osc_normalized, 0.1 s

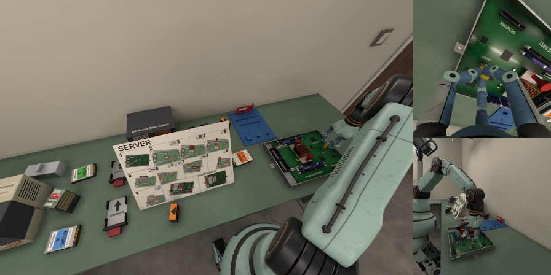R 307 -525 65, -2 4 -100, 1 100 4, 4, tips 0 -9 145, 9 4 146, -10 5 146. Base. Camera 43 189 695, 59 -17 -79, -27 -96 0

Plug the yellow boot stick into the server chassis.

[0.000, 0.001, -0.007, 0.000, 0.000, 0.000, 0.73, 0.000, 0.000, 0.000, 0.000, 0.000, 0.000, 0.000, 0.000, 0.000, 0.000, 0.000, 0.000]
